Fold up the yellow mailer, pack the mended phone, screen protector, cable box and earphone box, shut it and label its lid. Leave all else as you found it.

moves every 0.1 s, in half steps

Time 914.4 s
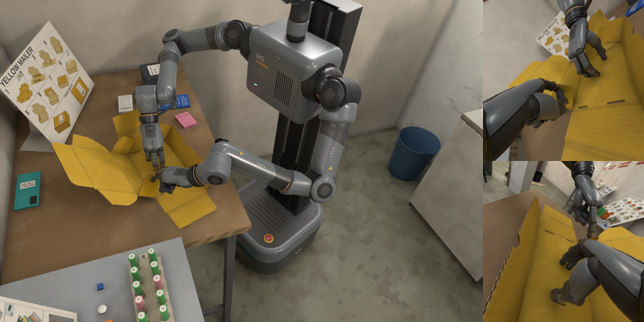C547 R440729467499600499519499402051t517513623i527581625m506581625r487541566e444680579 L456721423468595496590529468000t535422594i530390621m506460565r487463559e572716431

L524498466
Rt499494501 L518502466
L512508466
L512512466501502496500
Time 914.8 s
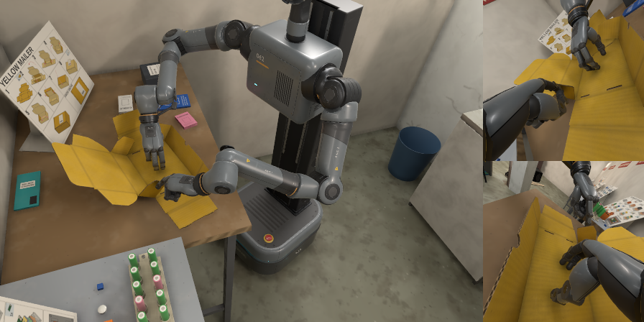C547 R440729467499600499519499402051t517513624i527581625m506581625r487541566e444680579 L461722416468595497590530467000t535422594i530390621m506460565r487463559e577715429

L523510476506506489500
Rt500493500 L534506488508510482500
L538504494510512478500
L535504495510512478500
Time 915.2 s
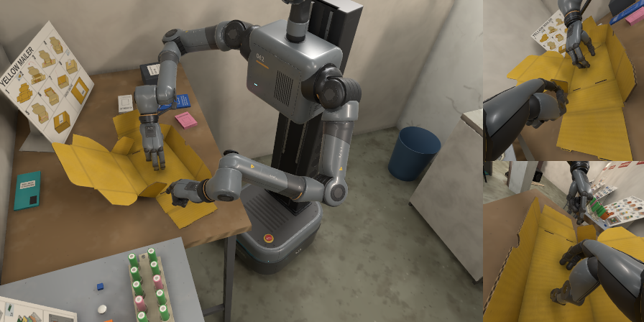C547 R440729467499600499519499402051t517513623i527581625m506581625r487541566e444680579 L469723414480598505590520461000t535422594i530390621m506460565r487463559e579712424

L523502495505506485500
L504502499502502494500
hold
Rt499493501 L496502501
hold
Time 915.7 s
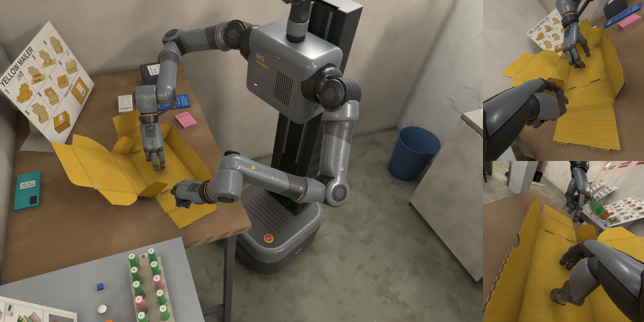C547 R440729467499600499519499402052t517513623i527581625m506581625r487541566e444680579 L472723414484598506590517460000t535422594i530390621m506460565r487463559e579710423

hold
L496504499
L497506497
Rt499493500
hold
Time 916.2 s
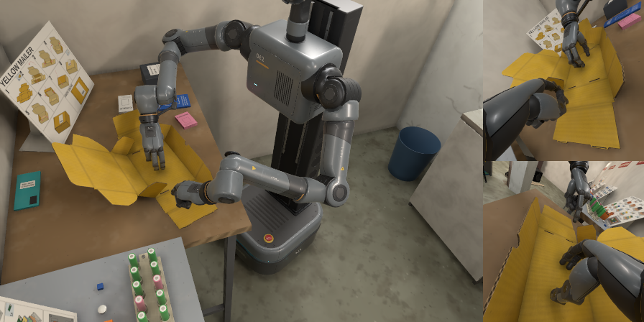C547 R440729467499600499519499402052t517513624i527581625m506581625r487541566e444680579 L472723413484598506590517460000t535422594i530390621m506460565r487463559e579710423

hold
L496500501
Rt499493500 L496496501
Re509498510 L496488499e496490505
R497532508e510492508 L496480499e496480505
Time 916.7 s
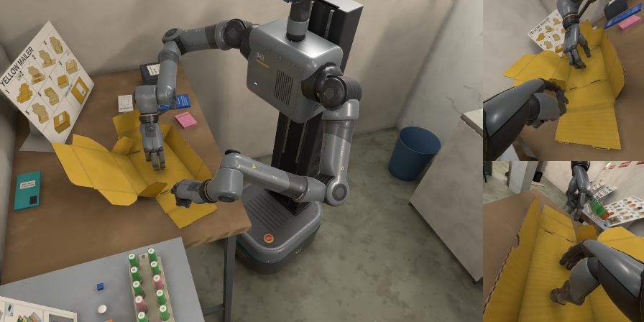C547 R440729466499600499519499402052t517512624i527581625m506581625r487541566e444679579 L472721413484598506590517460000t535422594i530390621m506460565r487463559e579709423

Re512490508 L496476501e499472502
Re512490508 L496474501e500468500
Re515488507 L496468499e500464500
Rt499494500e515488507 L496464499e500462500
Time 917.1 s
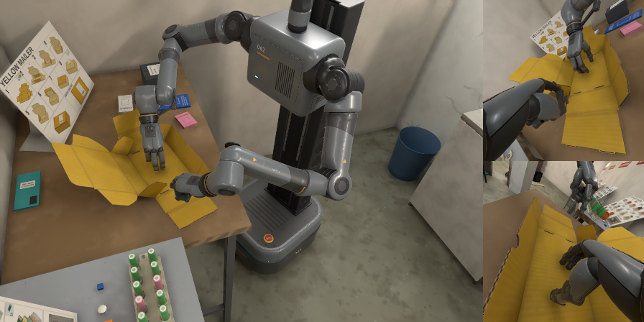C547 R440729466500600499519499402052t517512624i527581625m506581625r487541566e445675578 L472714413484599506590517460000t535422594i530390621m506460565r487463559e579703423

Re515486507 L496462501e500460500
Re515486505 L496462501e500460500
Re515486505 L496462501e500460500
Rt499495500e515486505 L496466499e500462500
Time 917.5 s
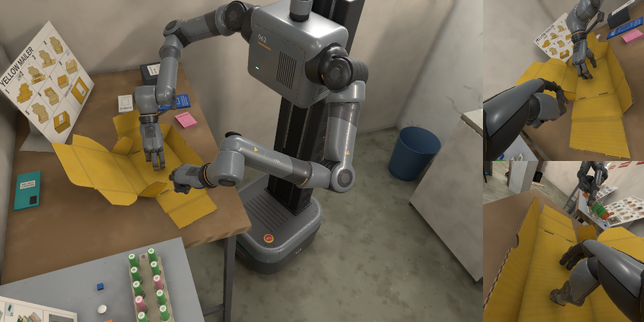C547 R440729466500600499519499402053t517511623i527581625m506581625r487541566e447670577 L472705414484598506590517460000t535422594i530390621m506460565r487463559e579694423

Rt499495500e515488505 L496470499e500464500
R499530510e515490505 L496474499e499470502
Rm500501500e513494506 L496478501e497476501
R499528510t499496500 L494484500e498482499
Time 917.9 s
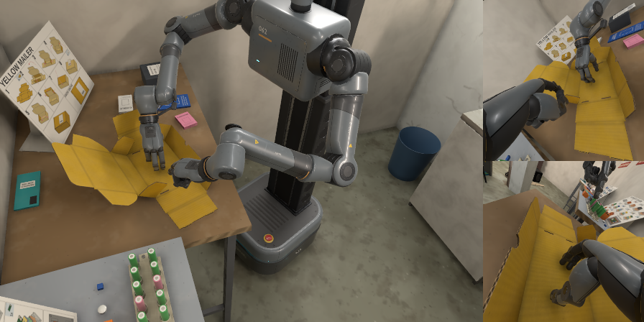C547 R440729466500600499519499402053t517511623i527581625m506581625r487541566e448666577 L472699414484599506590517460000t535422594i530390621m506460565r487463559e579687423

L494492498e498490499
R497528509t499496501 L496498499
hold
hold
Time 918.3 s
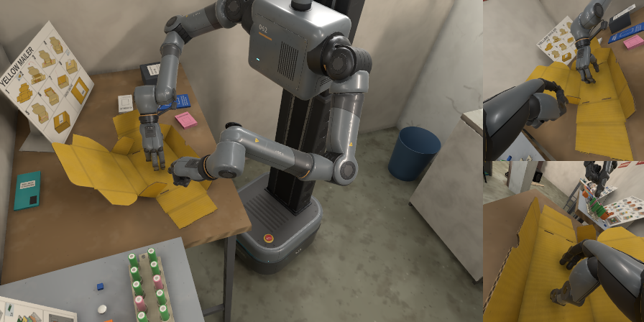C547 R440729466500600499519499402053t517512623i527581625m506581625r487541566e448665577 L472698414484598506590517460000t535422594i530390621m506460565r487463559e579686423

hold
Lt500501501
Lt500510511m500501506r500501502
Lt496532525i500502501m500496530r501504516
Lt489567529i500504502m500472552r500483551
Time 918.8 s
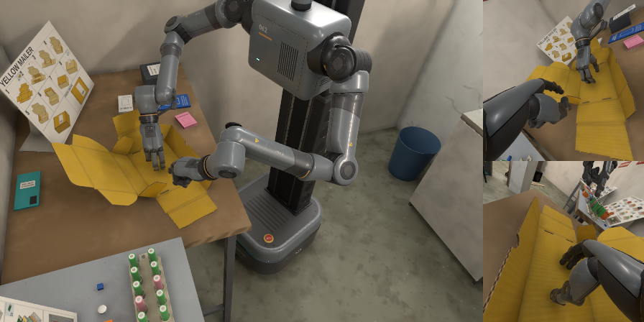C547 R439729466500600499519499402052t517512624i527581625m506581625r487541566e448665576 L472698414484598506590517460000t533442613i529391621m506461585r488467571e579686423

Rt499496501 Lt486571518i499505503m500440550r497450559
Lt486556503m500445528r495433540
Lt491531496i500501501r495447511
Rt499496500 Lt496515496m500482499
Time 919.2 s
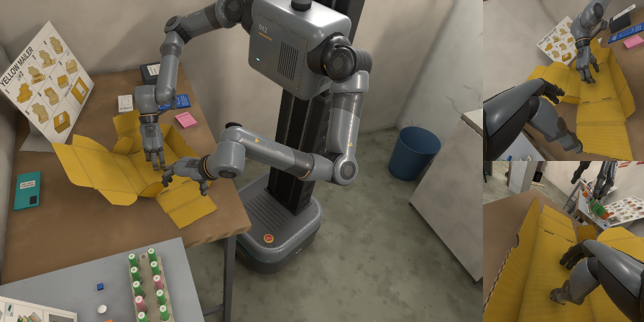C547 R439729466500600499519499402052t517512624i527581625m506581625r487541566e448665576 L472698414484598506590517460091t518507624i529395624m506403625r483404623e579686423

Lr499489498
hold
hold
Rt498496500
hold
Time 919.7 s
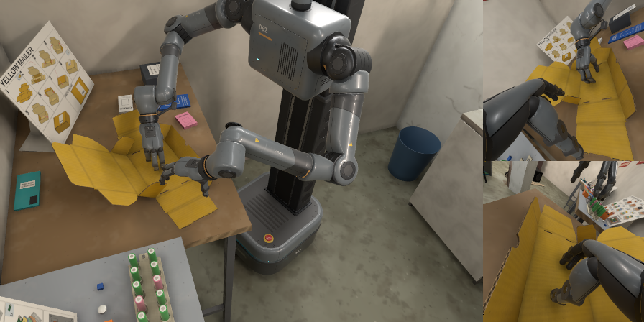C547 R440729466500600499519499402053t517512623i527581625m506581625r487541566e448665576 L472698414484598506590517460096t517513622i529394624m506393624r482393621e579686423

hold
Rt498497500
hold
hold
hold
Rm500499500
hold
Rt499498501
Ri500500499
hold
hold
Ri500500501
Ri500500501
hold
Rt498498501
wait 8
Rt498497500
hold
hold
hold
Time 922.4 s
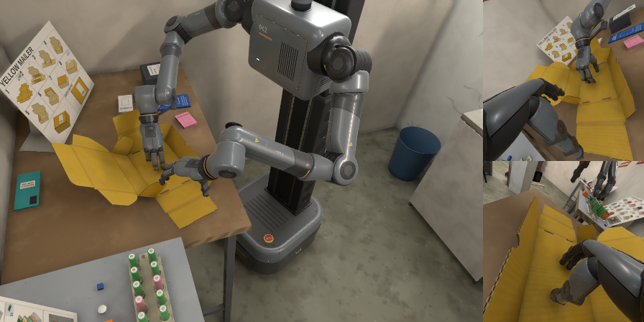C547 R440729466500600499519499402052t517513624i527581625m506581625r487541566e448665576 L472698414484598506590517460096t517513622i529394624m506393624r482393621e579686423

R499540508 L484504505499506497500t499490502i500503501m500503500r500503500
R499548508 L470506513496514494500t499485502i499508501m500509500r501508500
R497550509t499498500 L463508515494518494500t500483501i499512500m500513500r501512500
Rt500499500 L462510512495516496500t500487500i499510499m500512500r501511500
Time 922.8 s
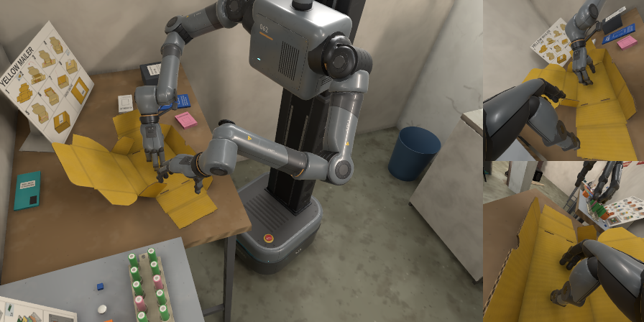C547 R440729466499600499519499402053t516511623i527581625m506581625r487541566e448665576 L469698416486599505587514453085t517502624i528402626m506399624r483399621e574684422

Rm500501500 L462510512496516494500t500488500m500512500r501511500
Rt500501501 L464508513496516494500t500487500i499506499m500512500r501511500
Ri500501500 L464508513495516496500i499511500m500512500r501511500
Rt500502501 L464510513495516496500i499513500m500512500r501512500
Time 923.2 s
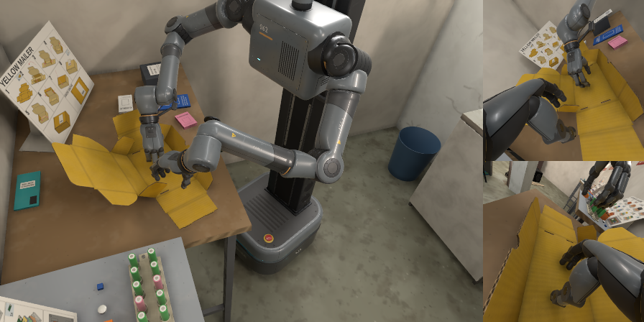C547 R440729466499600499520499402054t516510623i527581625m506581624r487541566e448665576 L462699420490600503580509441052t517484624i527415624m506417624r484416621e566681420

L464508513494516494500i499512500m500511500r501512500
Rt501502501 L464508513494516494500t500498500i500505500m500505500r500505500
Rt501503501 L462508512495516496500i500505500m500504500r500504500
L464510513495516496500t500497500
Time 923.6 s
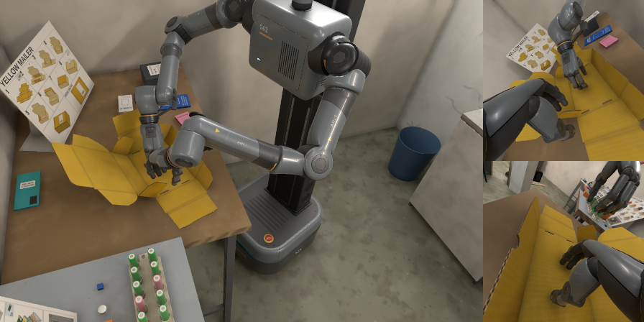C547 R440729466499600499520499402054t516511623i527581625m506581624r487541566e448665576 L456700423494600499573504431039t517481624i526425624m506427624r485425621e557677419

Rt501504501 L464512513496516494500t500499500i500501500m500501500
L465514511496516494500t500492499i500504500m500503500
Rt501504501m500500501 L465518511497510497500t500499500i500501500m500501500
Rt501505501 L467526510t500493499i500504500m500502500
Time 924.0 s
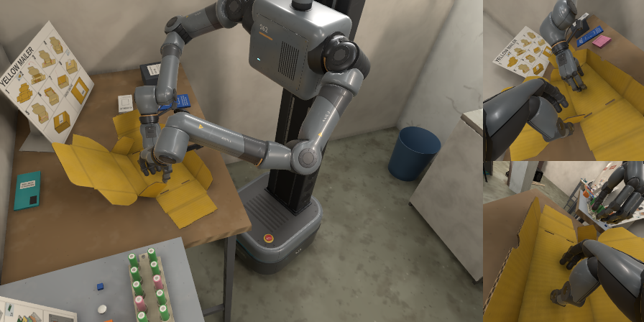C547 R440729466499600499520499402054t516511623i527582625m506581624r487541566e448665576 L451702426497600496565499424031t517477623i526429624m506429624r485427621e549673420

L474534508t500502500i500499500m500498500
Ri500499500 L482540504500500500500
Rt501505501 L487544500
Rt501506501 L491544497
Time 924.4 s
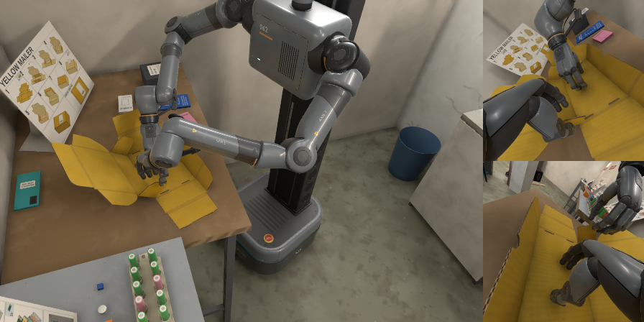C547 R440729466499600499520499402054t516511623i527581625m506581625r487541566e448665576 L447708428496600496565499424033t517477623i526429624m506428624r485427621e547674423

L492544497
L492542497
L492528497
Rt501506501
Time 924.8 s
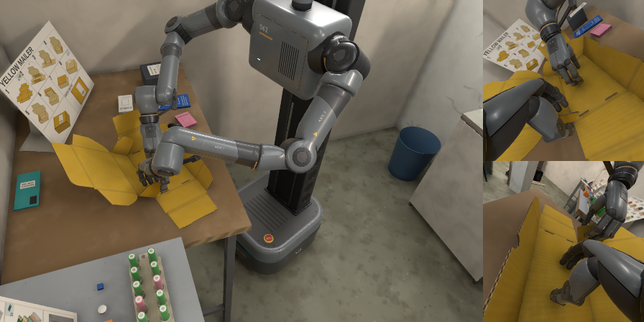C547 R440729466499600499520500402053t517512624i527581625m506581625r487541566e448665576 L447717428496600496565499424034t517478623i526428624m506428624r485427621e547676424

Rm500499500 L492506497
Rt501507501 Lt500499500i500502500m500503500r500503500
Lt500496500i500504500m500505500r500506500
Li500504500
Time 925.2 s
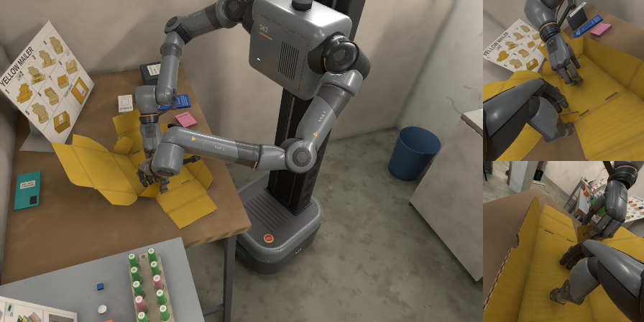C547 R440729466499600500520500402052t517512624i527581625m506581625r487541566e448665576 L447717428496600496565499424028t517476623i526431624m506431624r485431621e547676424

R499550510t501506500 Li500504500m500505500r501506500
Lt500497500i500504500m500505500r501506500
Li500504500m500505500r501506500
Rt501507500 Lt500497500i500504500m500505500r501506500
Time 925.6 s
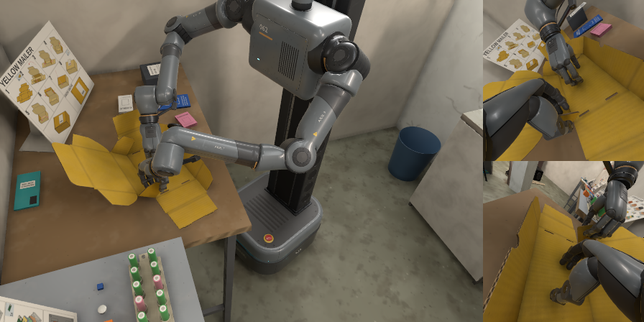C547 R440729466499600500520500402052t517512624i527581625m506581625r487541566e448665576 L447717428496600496565499424020t517473623i525436624m506437625r486439621e547676424

Lt500497500i500504500m500505500r501506500
Lt500497500i500504500m500505500r501506500
Lt500497500i500505500m500505500r501506499
Rt500507500 Lt500496500i500505500m500505500r500505499
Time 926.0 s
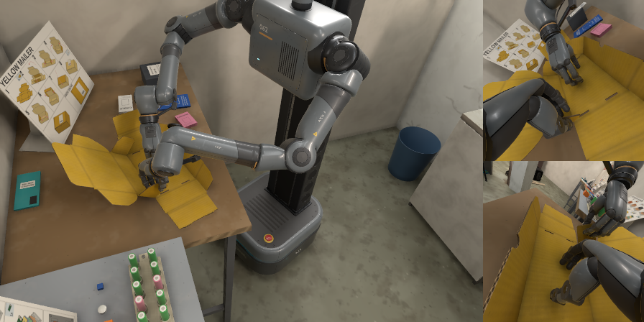C547 R440729466499600499520500402052t517512624i527581625m506581625r487541566e448665576 L447717428496600496565499424011t517470623i525441625m506443625r487445621e547676424

Lt500501500i500505500m500505500r500501499
Li500505500m500505500
Rt500507500 Li500505500
Lt500492499i500503499m500501499
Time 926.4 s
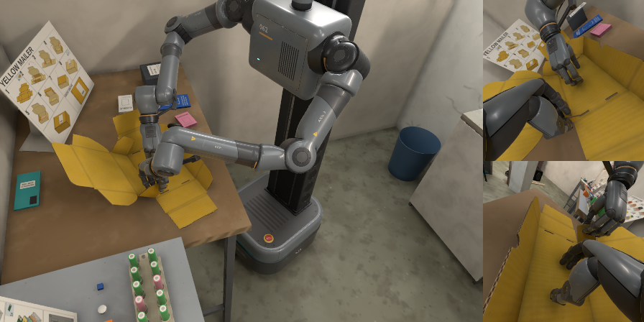C547 R440729466499600499519500402053t517512623i527581625m506582625r487541566e448665576 L447717428496600496564499424007t517471623i524447625m506448625r487445621e547676424

Lt502480494i499508496m500504497r500502499
Rm500498500 Lt503471489i499512493m500507495r500504499
Lt503473489i499511494m500510495r500506498
L495506496500500500500i499511494m500511494r501507497
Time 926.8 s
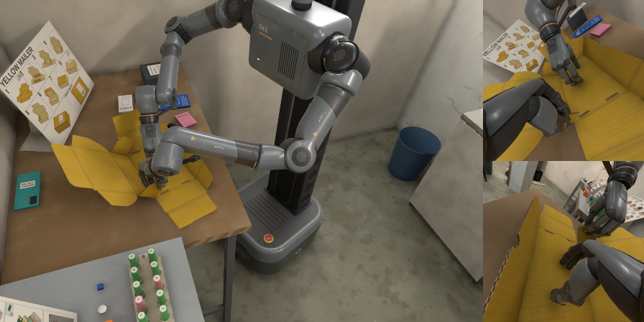C547 R440729466499600499519499402052t517512623i527581625m506581624r487541566e448665576 L446717429496600496564499423000t516464622i524451622m506447624r487444621e547676424

L504508501497500508500m500512494
Rt500507500 L512512508497500516500
L514516513495500521500
L513516513495500520500
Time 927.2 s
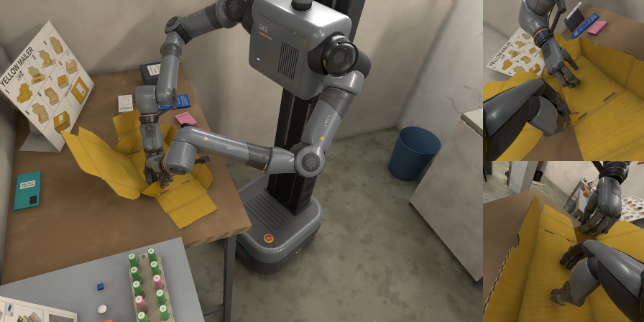C547 R440729466499600499519499402053t517512623i527581625m506581624r487541566e448665576 L449718431482598492563505423000t516464622i524451622m506448624r487446620e555681425

L506514506499500510500
hold
hold
Rt500508501 L505516504497498509500
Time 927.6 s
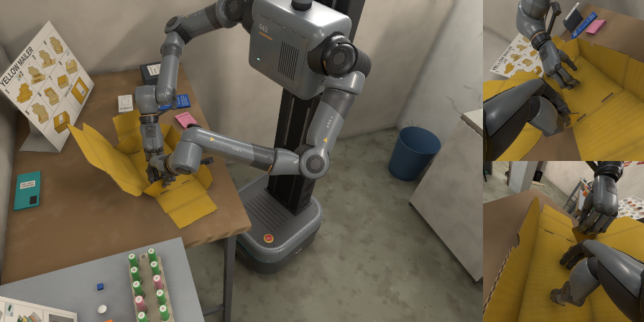C547 R440729466499600499519499402052t517512623i527581625m506581624r487541566e448665576 L450718432478597491562507422000t516464622i524451622m506448624r487446620e559683426

L512522508494500519500
L516526510488500521500
L514528509485500520500
L514530509485500520500t505475489m500510495r500504498
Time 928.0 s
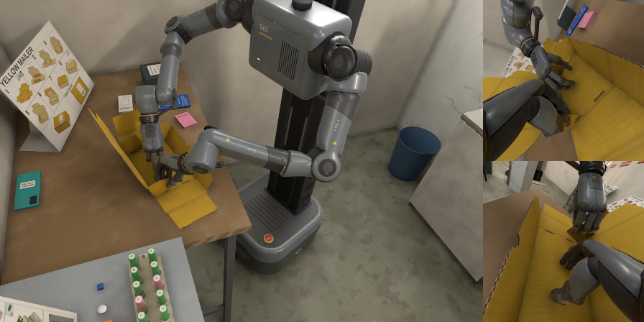C547 R440729466499600500519500402051t517513624i527581625m506580624r487541566e448665576 L453721434461590481560510421000t516464622i524451622m506449624r487446620e569689429

L510532508486498516500
L504540506490498509500
R499542508t500504501i500502500m500502501 L498544499
R498506506t500497501i501508500m500509501 L494536494t506475489r500503499
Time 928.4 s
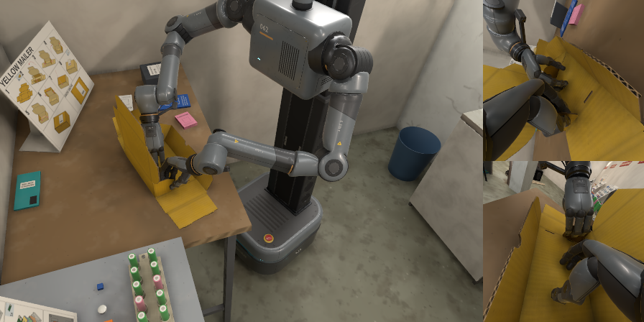C547 R440729467499600500519500402050t515515624i527582625m506581625r487541566e448665576 L455726436454585475560509420000t516463622i524451622m506449624r487446619e576692432

R496462501t501488501i501515500m500517500
R493420496491504495500t501480500i501515500m500522499 Lt505474489i499512495m500508496r500501500
R489402502489510494500t500484499m500512499
R483408513482520490500m500503500
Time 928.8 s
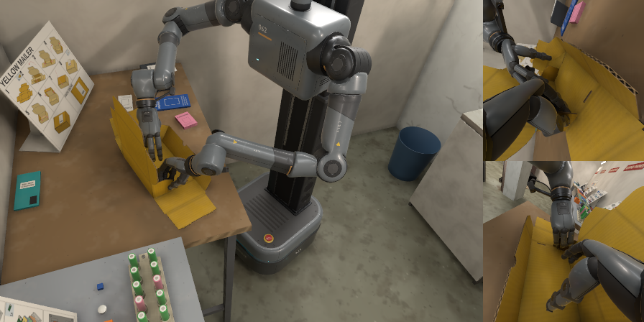C547 R439712468502600493514493401088t517496624i528599625m506602624r487541566e447659581 L454726436454585475560509421000t515462622i524450623m506448624r487445620e576692432

R474420521477532486500m500498500
R468432531474536483500m500498500
R462438542472536482500
R456452555472538482500
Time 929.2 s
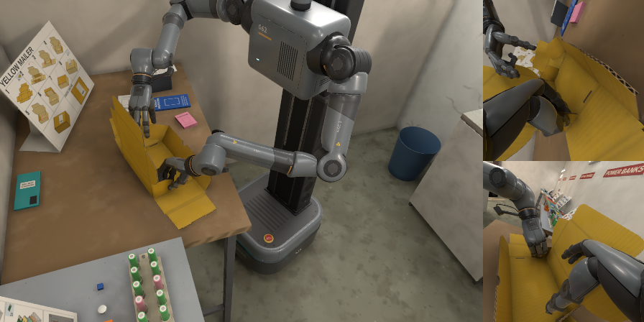C547 R432696476509595472486473405088t516494624i528599625m506600625r487541566e452649596 L454726436454586475560509421000t515462622i524450623m506448624r487445620e576692432

R449466563474538483500
R443482567474538483500
R440496570474538483500
R441506573474536483500e555490548
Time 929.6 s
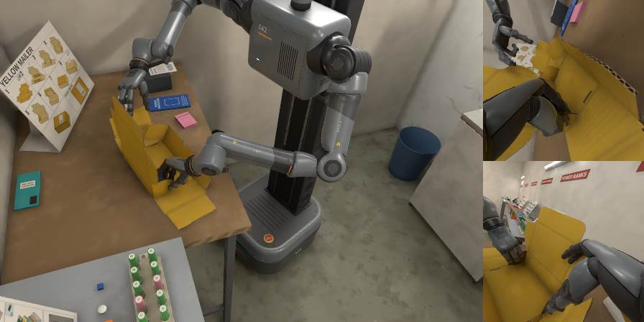C547 R421692490510586450457459420088t516494624i528599625m506600625r487541566e463639610 L454726436454586476560509421000t515462622i524450623m506448624r487445620e576692432

R440510577474536483500e566530543
R441514581474538483500e585572542
R443516586474540483500e591582531
R445518587474538485500e588574519
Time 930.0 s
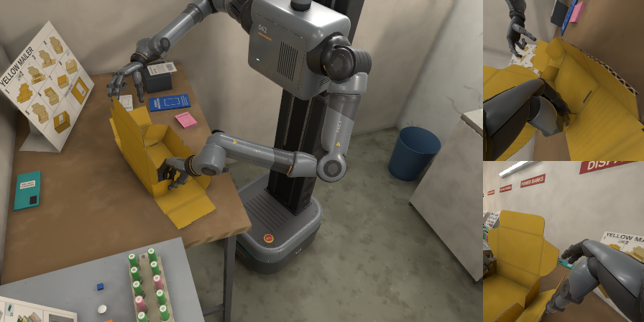C547 R409693508503573432431452445088t516494624i528599625m506600625r487541566e480651618 L454726436454586475560509421000t515462622i524450623m506448624r487445620e576692432

R452518579475534485500e576562507
R469514547484522490500e544536500
Re513510500
hold
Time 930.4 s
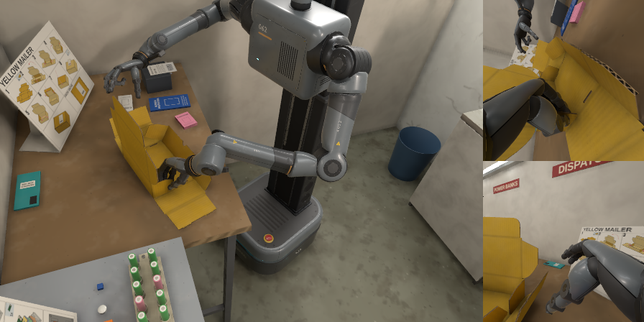C547 R404695516498566425423451460088t516494624i528599625m506600625r487541566e490659619 L454726436454585475560509421000t515462622i524450623m506448624r487445620e576692432

hold
Re501504498
R497502497e513526492
Re525552481
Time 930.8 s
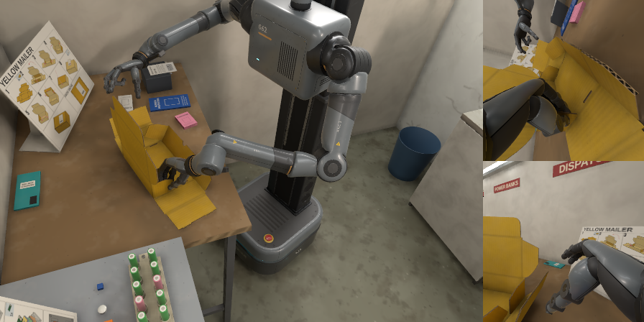C547 R404695516498566425423451459088t516494624i528599625m506600625r487541566e491661618 L454726436454585475560509421000t515462622i524450623m506448624r487445620e576692432

Re533566471
R496502499e536570464
Re534570455
Re532568450
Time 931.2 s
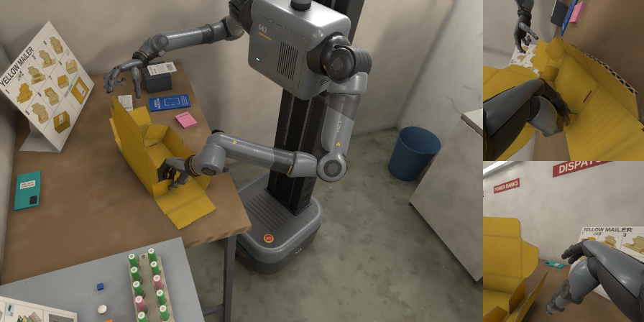C547 R404695516498566425423451459088t516494624i528599625m506600625r487541566e498676610 L454726436454586475560509421000t515462622i524450623m506448624r487445620e576692432

Re528564444
Re525560439
R497504497e519548443
Re511524468
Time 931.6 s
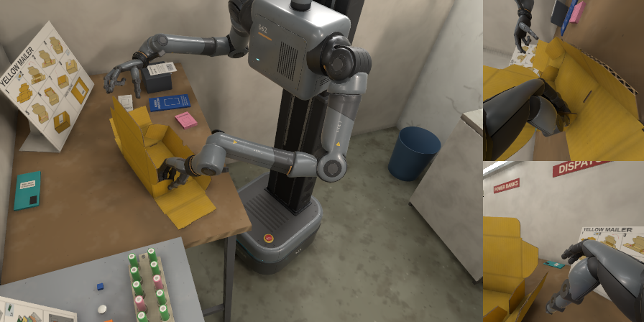C547 R404695516498566425423451460088t516494624i528599625m506600625r487541566e504689598 L454726436454586475560509421000t515462622i524450623m506448624r487445620e576692432

hold
hold
hold
R499542485495508496500 L499512497
R503580472491516495500 L496504499501500498500
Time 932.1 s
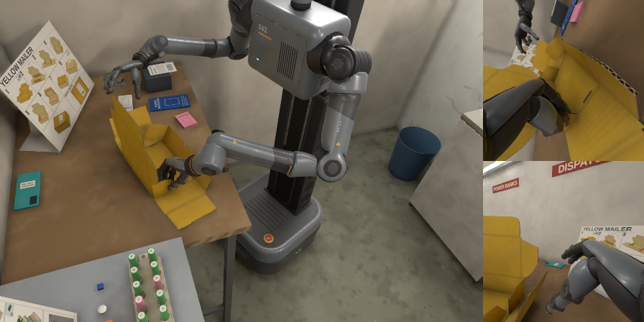C547 R404695516497566425422451460088t516494624i528599625m506600625r487541566e506691595 L454726436454586475560509421000t515462622i524450623m506448624r487445620e576692432

R505594466489518496500 L496502499
R510590463489516496500
R525576451492510497500
R534556442
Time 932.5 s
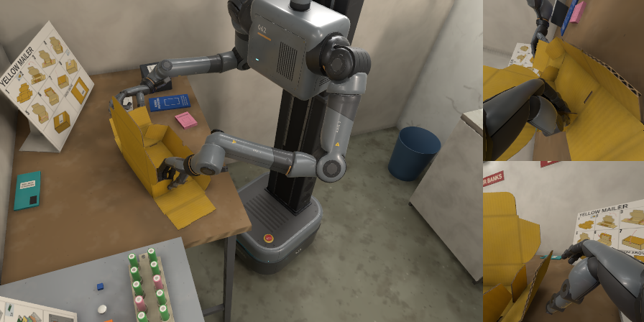C547 R407717506490559420416451474088t516494624i528599625m506599625r487541566e513696586 L453726436455586476560509420000t515462622i524449623m506448624r487445620e575692432

R524530460
R509510486
hold
hold
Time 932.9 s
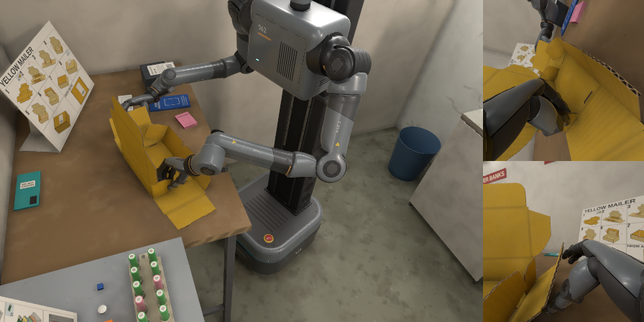C547 R410720501490559420417451475088t516494624i528599625m506599625r487541566e515697583 L453726436455586476560509420000t515462622i524449624m506448624r487445620e575692432

hold
hold
R502500501
R501498503
Lt504476489i499514493
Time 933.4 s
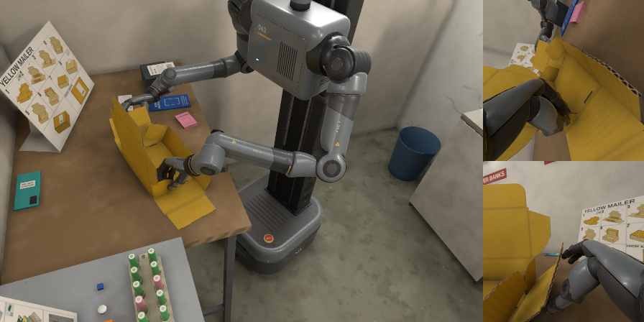C547 R410720501490559420416451475088t516494624i528599625m506599625r487541566e516697584 L453726436455586476560509421000t515462622i524449624m506448624r487445620e575692432

R500500500
hold
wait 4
L497498497507500492500
L494492494512500483500
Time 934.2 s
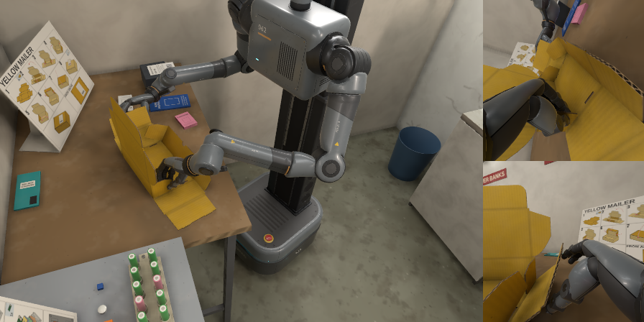C547 R410720501490559420417451475088t516494624i528599625m506599625r487541566e516697584 L453725435457587477560509421000t515462622i524449623m506448624r487445620e574691432

L494494494511500487500
hold
hold
hold
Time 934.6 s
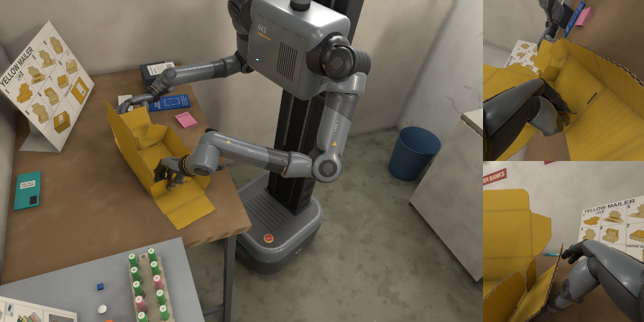C547 R410720501490559420416451475088t516494624i528599625m506599625r487541566e516697584 L453724435461590481561510421000t515462622i524449623m506448624r487445620e571690430

hold
R510498482501500503500 L500502500
R520496467505498504500e507504492
R520490467509494510500e495496509
